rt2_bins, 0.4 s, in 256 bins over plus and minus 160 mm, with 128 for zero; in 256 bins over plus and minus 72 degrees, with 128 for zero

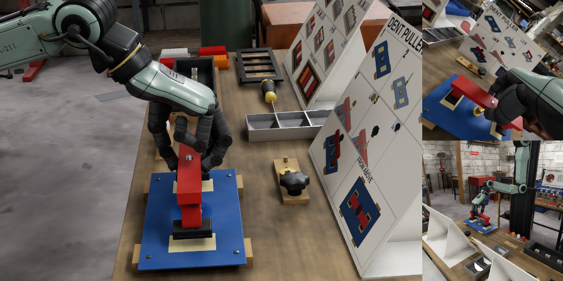R 462 -186 116, 0 0 -100, 96 -26 0, 29, tips 20 33 149, 31 81 150, 8 81 150, -14 52 67. Camera 262 -1073 534, 24 89 -39, 96 -28 -5

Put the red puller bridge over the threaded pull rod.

0 128 128 114 128 128 128 223 126 116 132 129 134 130 128 133 130 128 128 128
